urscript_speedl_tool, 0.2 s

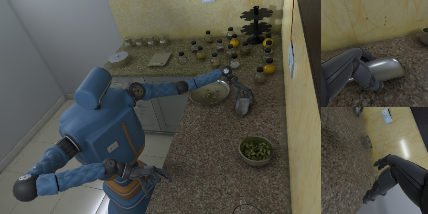R -220 889 586, 40 81 -42, 89 -24 39, 96, tips 17 -10 123, 29 104 124, 6 104 125, -13 40 66. L 284 1023 1179, -15 85 -50, -95 1 30, 58, tips 17 -6 124, 27 -83 125, 6 -78 124, -14 -43 56. Camera 1900, -15 62 77, 97 23 0

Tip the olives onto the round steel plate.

speedl(in_tool([0.000, 0.000, 0.000, 0.00, 0.00, 0.00]), a=5) # right
rq_move(0) # right
set_thumb([0.000, 0.000, 0.000]) # right
set_index([0.000, 0.000, 0.000]) # right
set_middle([0.000, 0.000, 0.000]) # right
set_ring([0.000, 0.000, 0.000]) # right
speedl(in_tool([-0.006, -0.003, 0.004, 0.00, 0.00, 0.00]), a=5) # left
rq_move(140) # left
set_thumb([0.000, 0.000, 0.000]) # left
set_index([0.000, 0.000, 0.000]) # left
set_middle([0.000, 0.000, 0.000]) # left
set_ring([0.000, 0.000, 0.000]) # left
